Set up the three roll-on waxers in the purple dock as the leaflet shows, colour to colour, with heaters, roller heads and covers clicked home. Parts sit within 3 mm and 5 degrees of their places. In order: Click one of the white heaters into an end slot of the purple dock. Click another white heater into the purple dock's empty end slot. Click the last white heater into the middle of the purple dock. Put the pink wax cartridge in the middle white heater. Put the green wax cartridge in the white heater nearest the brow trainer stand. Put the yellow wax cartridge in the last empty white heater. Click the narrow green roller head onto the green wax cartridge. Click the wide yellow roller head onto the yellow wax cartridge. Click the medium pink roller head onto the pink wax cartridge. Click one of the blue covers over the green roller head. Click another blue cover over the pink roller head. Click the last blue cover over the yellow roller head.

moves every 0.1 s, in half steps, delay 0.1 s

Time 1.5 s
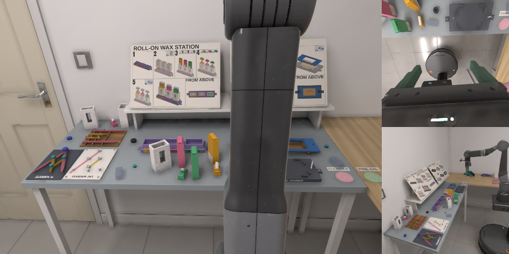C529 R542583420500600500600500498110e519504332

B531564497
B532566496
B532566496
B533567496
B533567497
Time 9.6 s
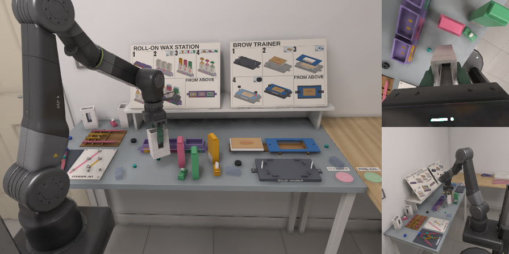C529 R460626461500600500544500410042e411509412

R523410522500522500500
R533428535500520500500
R547456549500520500500
R557480559500520500500
R567508566500520500500
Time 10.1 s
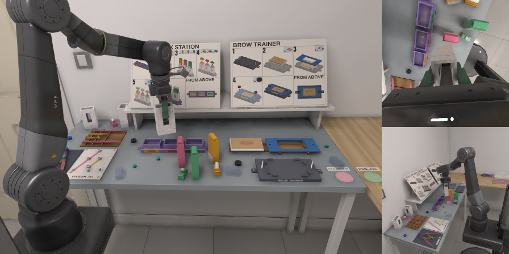C529 R469608470500600500525500403042e410508409

R570526569501522499500
R566540567501524499500
R563548565501524499500
R557560556501522499500
R548568548501522499500
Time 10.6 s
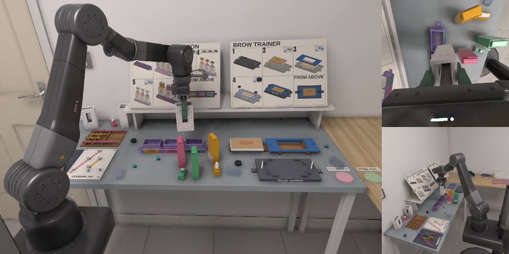C529 R487617488499600499505499400042e425520427

R530564532501518499500
R513554515501514499500
R504530504
hold
hold
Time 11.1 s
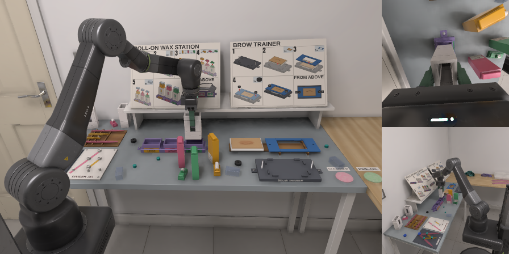C529 R493631494500600500492500400042e433530438

hold
R497512497
R497526497
R499528499
R499522499501500501500
R497520497
